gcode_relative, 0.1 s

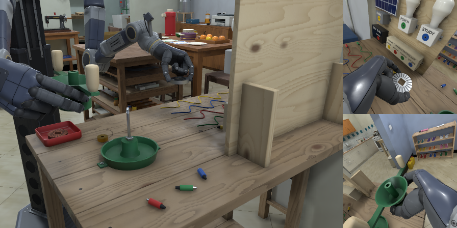R 570 -478 1049, 31 79 -53, 93 -37 0, 49, tips 14 13 125, 23 78 126, 5 77 125, -10 43 56, -22 41 51. L 583 -28 987, 42 -61 -67, -82 -57 0, 34, tips 15 -12 125, 15 -79 125, 6 -45 63, -11 -43 56, -22 -42 51. Base. Camera 947 -855 1209, -40 84 -36, 90 43 0

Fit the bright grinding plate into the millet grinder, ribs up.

T1 G91 G1 X0.0 Y0.0 Z0.0 A0.0 B0.0 C0.0 S35.0
T2 G91 G1 X-5.0 Y-28.5 Z2.3 A-0.5 B-0.2 C-1.9 S19.5
